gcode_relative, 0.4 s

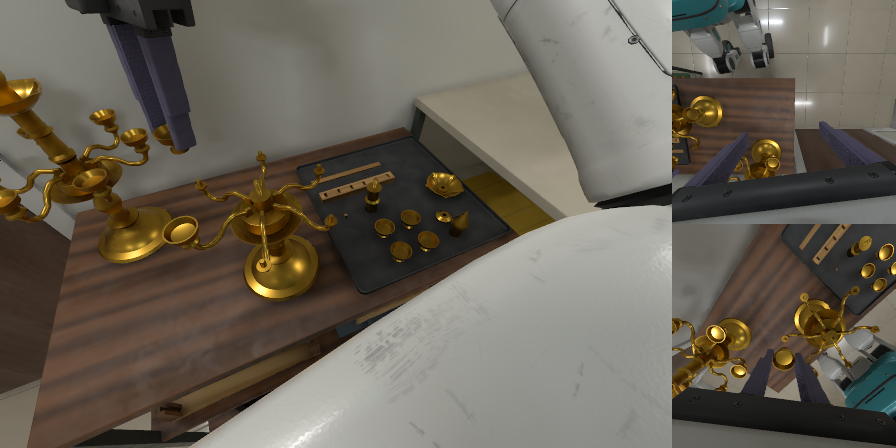R 503 -24 281, -6 16 -99, -92 -40 0, 38. L 450 260 324, 0 0 -100, 0 100 0, 128. Base. Head -32 52. Camera 134 -40 475, 53 -33 -78, -53 -85 0

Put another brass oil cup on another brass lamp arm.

T1 G91 G1 X0.3 Y-1.0 Z-21.1 A0.0 B0.0 C0.0 S0.0
